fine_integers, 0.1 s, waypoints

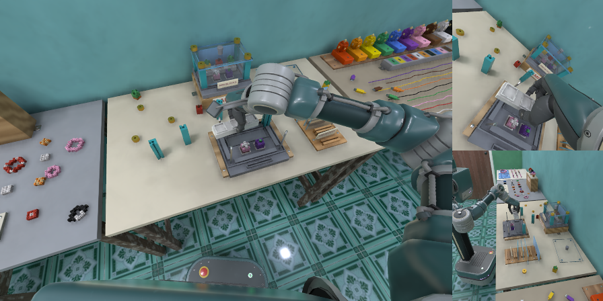R 492 -3 125, 1 0 -100, 91 42 1, 19, tips 15 24 124, 16 69 126, 6 45 62, -10 42 56, -22 42 51. Base. Head 3 57. Camera 123 1 544, 54 3 -84, 6 -100 0
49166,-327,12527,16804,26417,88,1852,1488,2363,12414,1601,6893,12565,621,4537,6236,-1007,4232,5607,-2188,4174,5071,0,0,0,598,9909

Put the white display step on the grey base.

51462,-3460,10578,16868,26379,66,306,1726,4067,12009,1706,5136,12062,624,4540,6228,-1020,4249,5595,-2150,4176,5057,0,0,0,598,9908
